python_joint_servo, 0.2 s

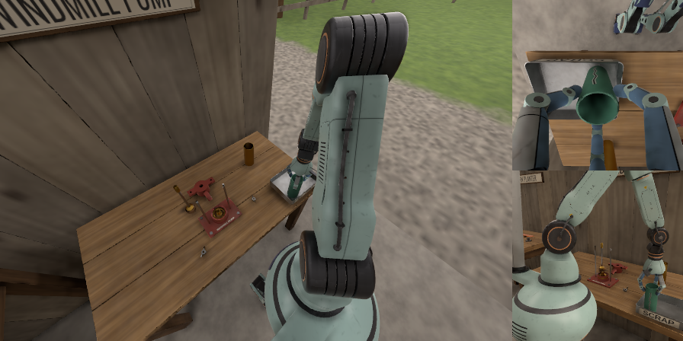R joints 45 28 127 13 20 -117, 256 -277 130, 0 -1 -100, 50 87 -1, 53, tips 0 -35 146, 30 17 146, -31 17 146. Torso joints 292. Base. Camera 29 162 796, 47 -39 -79, -64 -77 0
arm.servo_j([0.782, 0.491, 2.216, 0.223, 0.357, -2.036])
arm.gripper.move(0.053)
arm.move_thumb(0.000, -0.035, 0.146)
arm.move_index(0.030, 0.017, 0.146)
arm.move_middle(-0.031, 0.017, 0.146)
torso.move(0.292)
base.move(0.000, 0.000, 0.000)

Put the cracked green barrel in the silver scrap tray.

arm.servo_j([0.782, 0.456, 2.218, 0.205, 0.390, -2.018])
arm.gripper.move(0.061)
arm.move_thumb(0.000, -0.039, 0.146)
arm.move_index(0.034, 0.020, 0.146)
arm.move_middle(-0.035, 0.020, 0.146)
